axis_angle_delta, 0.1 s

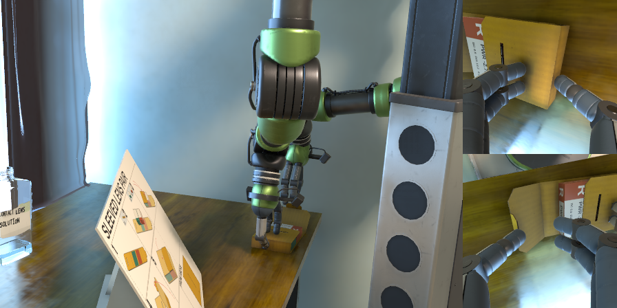R 344 -126 825, -12 23 -97, -44 86 26, 31, tips 0 -25 145, 12 23 146, -12 24 146. L 279 24 782, 18 -35 -92, -42 82 -39, 31, tips 0 25 146, 12 -24 147, -12 -24 147. Base. Camera -575 942 1272, 71 -66 -23, -67 -74 4

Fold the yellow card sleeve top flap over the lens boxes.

right position: 0.2 -0.3 -1.0; rotation: -0.84 -0.55 0.00 0.7; gripper: 3.0; thumb: 0.0 0.1 0.0; index: 0.0 0.0 0.0; middle: 0.0 0.1 0.0
left position: -0.1 0.0 -0.4; rotation: 0.84 0.54 -0.01 0.7; gripper: 2.8; thumb: 0.0 0.0 0.0; index: 0.0 0.3 0.0; middle: 0.0 0.1 0.1
base: 0.0 0.0 0.0
